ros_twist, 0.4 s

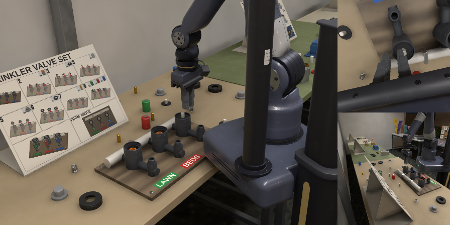R 317 135 114, 0 0 -100, -45 89 0, 16. Base. Camera -695 640 646, 82 -35 -44, -42 -91 -5

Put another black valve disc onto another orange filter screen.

twist: {linear: {x: 0.005, y: -0.209, z: -0.063}, angular: {x: 0.00, y: 0.00, z: 0.00}}
gripper: {position: 0.031}
cmd_vel: {linear: {x: 0.000, y: 0.000}, angular: {z: 0.000}}
